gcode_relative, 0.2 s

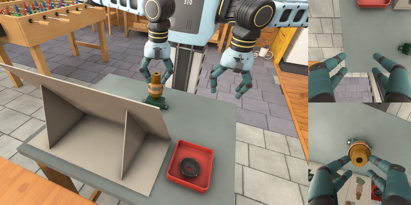R 422 50 145, -1 -1 -100, -41 91 0, 39, tips 18 -28 131, 19 27 131, -19 25 131, -19 -25 131. L 385 283 153, 0 0 -100, 10 -100 0, 56, tips 19 36 131, 19 -37 131, -19 -36 131, -19 37 131. Base. Camera 900 278 458, -70 -34 -63, -46 89 3

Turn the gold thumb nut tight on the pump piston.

T1 G91 G1 X-6.6 Y5.7 Z-0.1 A0.4 B0.4 C25.6 S38.3
T2 G91 G1 X0.0 Y0.0 Z0.0 A0.0 B0.0 C0.0 S56.7
